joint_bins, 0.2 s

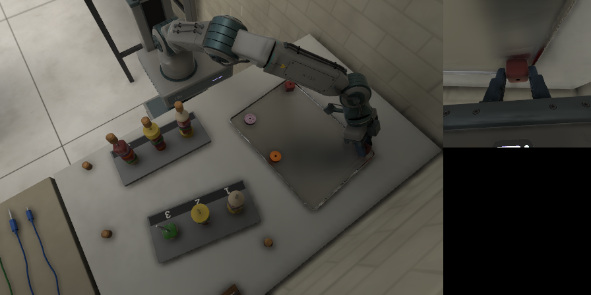R joints -4 53 43 62 -53 43 32, 775 311 27, 56 21 -80, -35 94 0, 34. Torso joints 351. Base. Camera 804 -213 712, -35 20 -92, 51 86 -1

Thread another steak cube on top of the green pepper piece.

128 128 128 128 128 128 128 69 128 128 128 128
